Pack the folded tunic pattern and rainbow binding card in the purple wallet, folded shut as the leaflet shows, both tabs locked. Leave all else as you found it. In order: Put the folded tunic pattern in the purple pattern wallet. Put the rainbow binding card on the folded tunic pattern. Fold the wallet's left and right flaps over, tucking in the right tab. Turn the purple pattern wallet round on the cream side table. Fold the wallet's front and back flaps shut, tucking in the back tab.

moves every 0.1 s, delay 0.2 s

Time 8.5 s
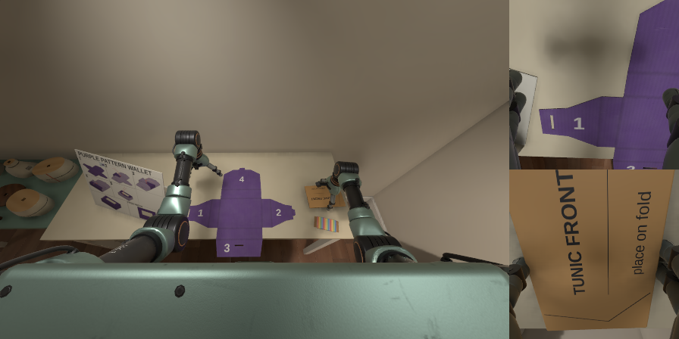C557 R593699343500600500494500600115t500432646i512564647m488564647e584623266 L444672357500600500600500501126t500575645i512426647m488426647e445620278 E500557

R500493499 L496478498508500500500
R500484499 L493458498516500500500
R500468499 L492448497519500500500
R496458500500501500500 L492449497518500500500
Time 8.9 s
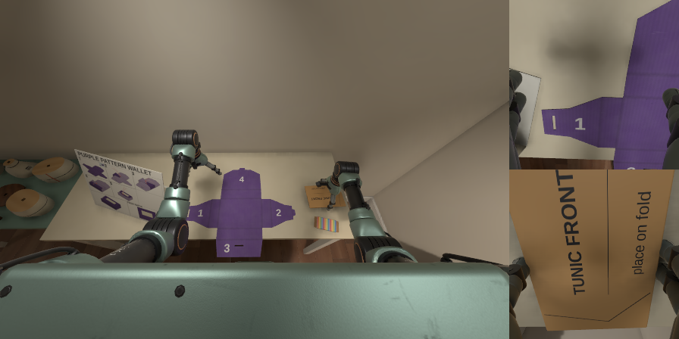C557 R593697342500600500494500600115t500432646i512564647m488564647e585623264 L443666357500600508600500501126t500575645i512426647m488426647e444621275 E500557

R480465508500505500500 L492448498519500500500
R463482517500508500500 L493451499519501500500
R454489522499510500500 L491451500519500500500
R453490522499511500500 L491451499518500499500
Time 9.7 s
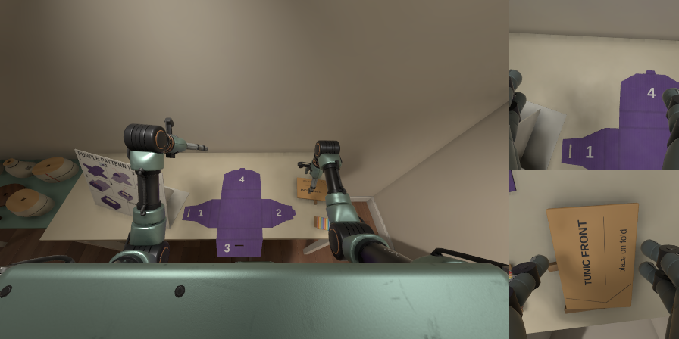C557 R568680355500600500514500599086t500448649i512551649m488551649e570622274 L437623358499581559600500501126t500575645i512426647m488426647e433626262 E500557

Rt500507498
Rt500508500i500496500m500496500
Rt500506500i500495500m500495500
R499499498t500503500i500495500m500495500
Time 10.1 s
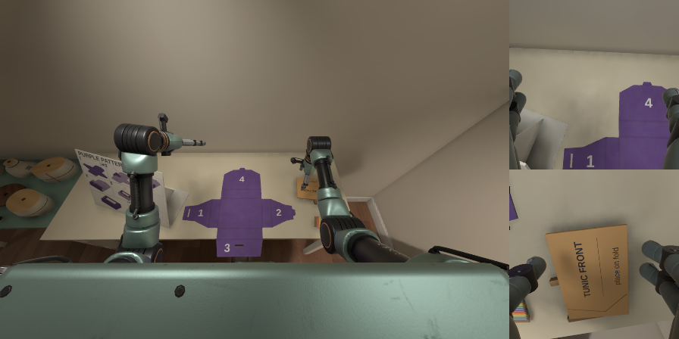C557 R563679357500600500518500598088t500447645i512551646m488551646e564621278 L437619358499577564600500501126t500575645i512426647m488426647e430626261 E500557

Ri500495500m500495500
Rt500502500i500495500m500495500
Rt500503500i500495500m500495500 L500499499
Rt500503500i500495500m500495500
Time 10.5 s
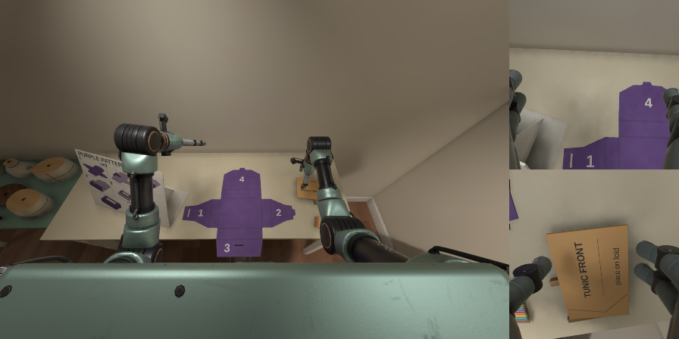C557 R563679357500600500518500598078t500451645i512546647m488546647e564621277 L437619358499577564600500501126t500575645i512426647m488426647e430626261 E500557

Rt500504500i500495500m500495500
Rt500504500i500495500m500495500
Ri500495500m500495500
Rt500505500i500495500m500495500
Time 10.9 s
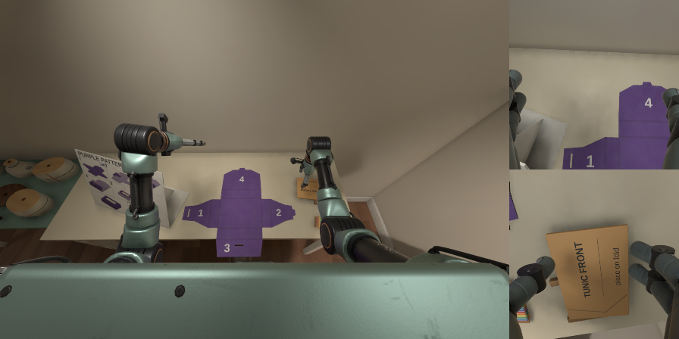C557 R563679357500600500518500598069t500455645i512540647m488540647e564621277 L437619358499577564600500501126t500575645i512426647m488426647e429626261 E500557

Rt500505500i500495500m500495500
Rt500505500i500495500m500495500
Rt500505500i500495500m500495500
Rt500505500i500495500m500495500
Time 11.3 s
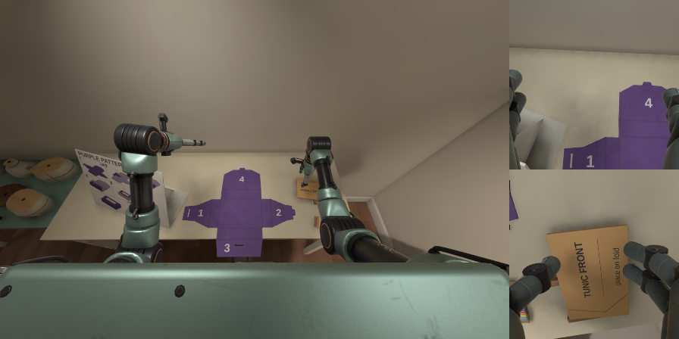C557 R563679357500600500518500598058t500460646i512534647m488534647e564621277 L437619358499577564600500501126t500575645i512426647m488426647e430626261 E500557

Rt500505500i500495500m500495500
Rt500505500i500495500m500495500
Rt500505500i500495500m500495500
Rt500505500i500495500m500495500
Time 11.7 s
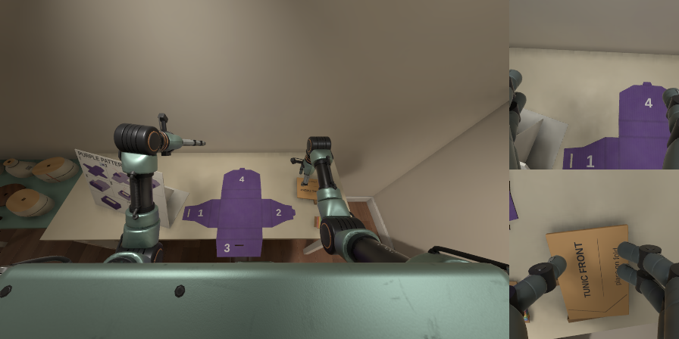C557 R563679357500600500518500598046t500466646i512529647m488529647e564621277 L437619358499577564600500501126t500575645i512426647m488426647e430626261 E500557

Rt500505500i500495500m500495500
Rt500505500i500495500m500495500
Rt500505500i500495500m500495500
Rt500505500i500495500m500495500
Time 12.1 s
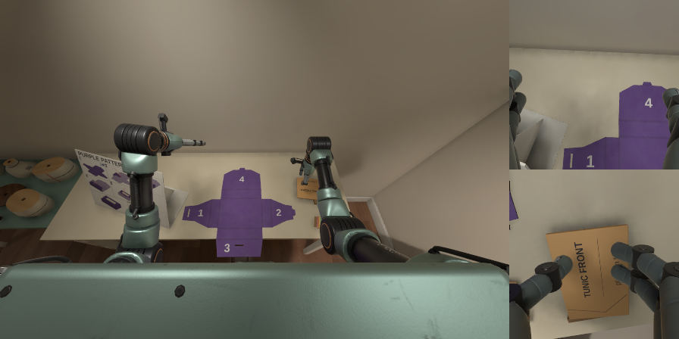C557 R563679357500600500518500598034t500472646i512523647m488523647e564621277 L436619358499577564600500501126t500575645i512426647m488426647e430626261 E500557

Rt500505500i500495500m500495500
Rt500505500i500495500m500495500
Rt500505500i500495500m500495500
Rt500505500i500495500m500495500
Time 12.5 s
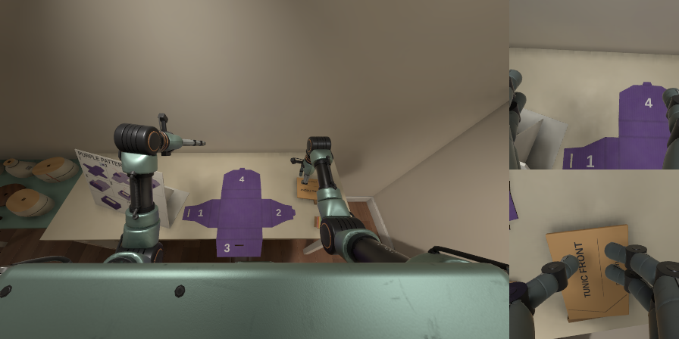C557 R563679357500600500518500598022t500478646i512517647m488517647e564621277 L437619358499577564600500501126t500575645i512426647m488426647e430626261 E500557

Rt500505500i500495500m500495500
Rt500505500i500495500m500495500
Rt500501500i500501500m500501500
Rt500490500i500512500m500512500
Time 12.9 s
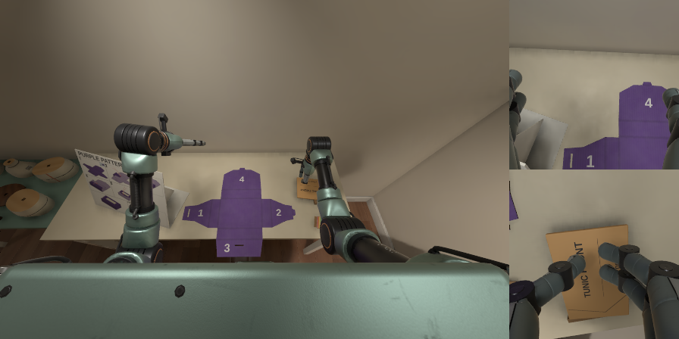C557 R563679357500600500518500598010t500484646i512511647m488511647e564621277 L437619358499577564600500501126t500575645i512426647m488426647e430626261 E500557

Rt500485500i500516500m500520500
Rt500480500i500521500m500526500
Rt500476501i500525501m500529500
Rt500473500i500532500m500525501
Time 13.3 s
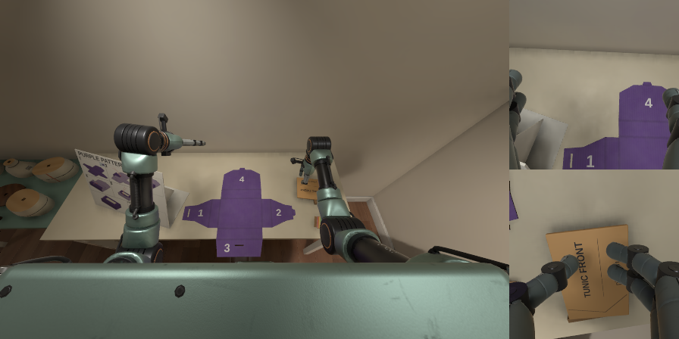C557 R563679357500600500518500598032t500474646i512522647m488524647e564621277 L437619358499577564600500501126t500575645i512426647m488426647e430626261 E500557

Rt500469499i500530500m500527499
Rt500470499i500527500m500525500
Rt500471494i500526495m500526495
Rt500475490i500527489m500528489
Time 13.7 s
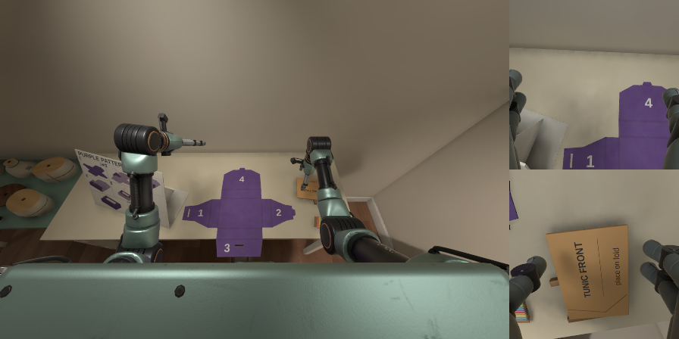C557 R563679357500600500518500598101t500440646i512557648m488557648e564621277 L437619358499577564600500501126t500575645i512426647m488426647e430626261 E500557

R502500498t500494496i500501499m500501499
R510505496500499500500t500502502i500501501m500500501
R519511493500498500500t500498498i500506497m500505497
R525514491500497500500t500495497
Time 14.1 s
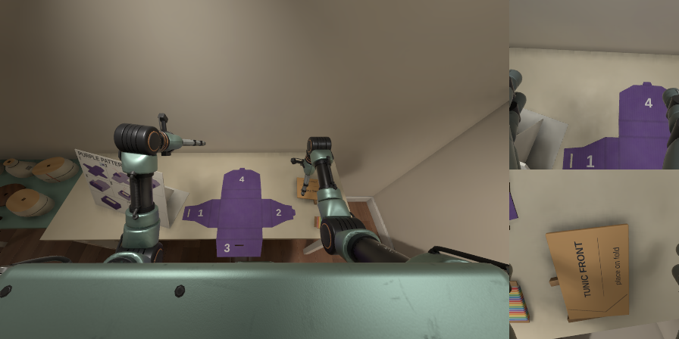C557 R564679357500600500518500598126t500417640i512578643m488579643e564621277 L437619358499577564600500501126t500575645i512426647m488426647e430626261 E500557

R525514491500497500500
R526513491501497500500
R523514492501497500500
R513519494
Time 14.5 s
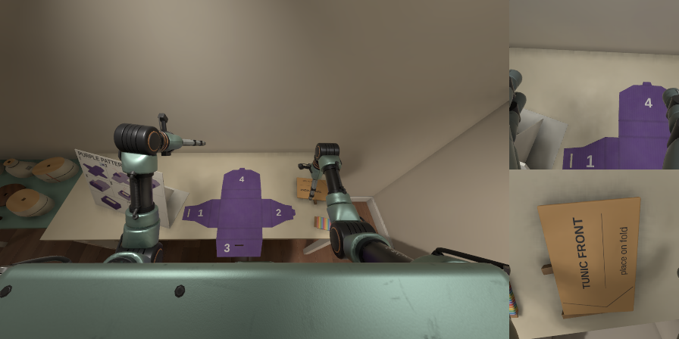C557 R574686354500600500514500599126t500413638i512586639m488586639e570622275 L436619358499577564600500501126t500575645i512426647m488426647e429626261 E500557

R505524497
R500522499
R499516500
R500510499
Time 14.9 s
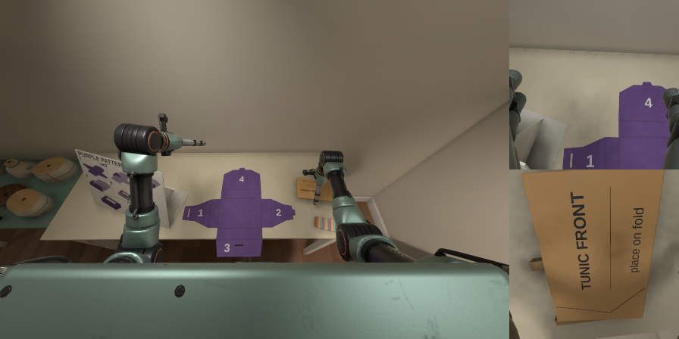C557 R579695352500600500512500599126t500413638i512586639m488586639e574622273 L436619358499577564600500501126t500575645i512426647m488426647e429626261 E500557

R500506499
hold
hold
R500499499
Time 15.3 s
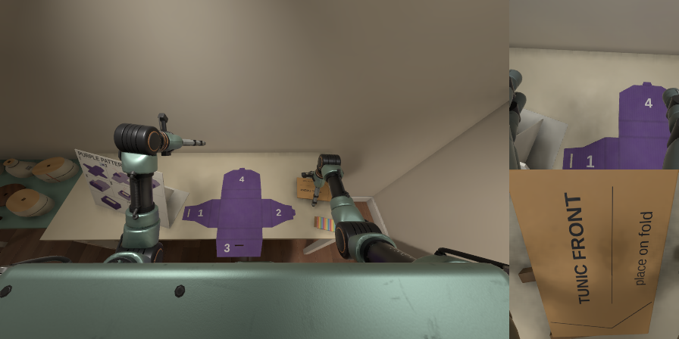C557 R579699352500600500512500599126t500413638i512586639m488586639e574622275 L436619358499577564600500501126t500575645i512426647m488426647e429626261 E500557

hold
Rt500505503i500495503m500497502
Rt500506504i500494504m500496503
hold
Rt500504503i500495503m500496503
Rt500504502i500495503m500496503
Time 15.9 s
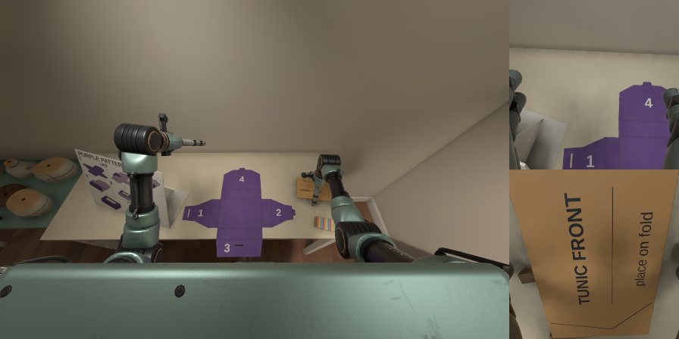C557 R579699352500600500512500599126t500417641i512582642m488584641e574622275 L436619358499577564600500501126t500575645i512426647m488426647e429626261 E500557

Rt500504502i500495503m500495503
Rt500504502i500495503m500494503
Ri500495502m500494503
Rt500502501i500494501m500495502
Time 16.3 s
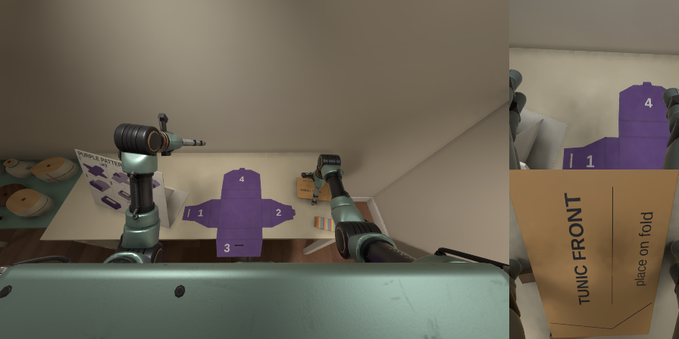C557 R579699352500600500512500599126t500422644i512577645m488579644e574622275 L436619358499577564600500501126t500575645i512426647m488426647e429626261 E500557

Rt500503501m500496501
Rt500504501i500495500m500495501
Ri500495500m500494501
Rt500505500i500495500m500495500
